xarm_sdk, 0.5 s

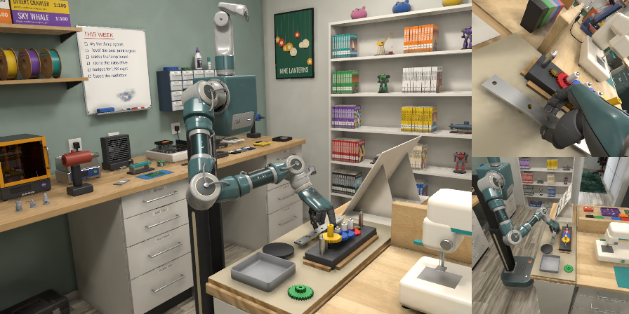R 452 -40 37, -1 -1 -100, 100 -9 -1, 24, tips 15 28 124, 24 67 125, 6 67 125, -10 43 56, -22 41 51. Base. Camera 990 -1192 550, -59 78 -20, 80 60 -5
arm.set_servo_cartesian([451.8, -40.4, 37.4, -179.6, 0.4, 84.9])
arm.set_gripper_position(217)
arm.move_thumb(15.0, 27.9, 123.8)
arm.move_index(23.8, 67.4, 124.8)
arm.move_middle(6.3, 67.4, 125.1)
arm.move_ring(-10.5, 43.1, 55.8)
arm.move_little(-21.9, 41.4, 51.0)
base.move(0.0, 0.0, 0.0)

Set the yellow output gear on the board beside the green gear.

arm.set_servo_cartesian([451.7, -40.6, 37.4, -179.6, 0.4, 84.9])
arm.set_gripper_position(380)
arm.move_thumb(14.8, 17.9, 123.8)
arm.move_index(23.7, 74.7, 124.9)
arm.move_middle(6.3, 76.4, 125.2)
arm.move_ring(-10.4, 40.9, 62.0)
arm.move_little(-21.0, 39.2, 56.2)
base.move(0.0, 0.1, 0.0)
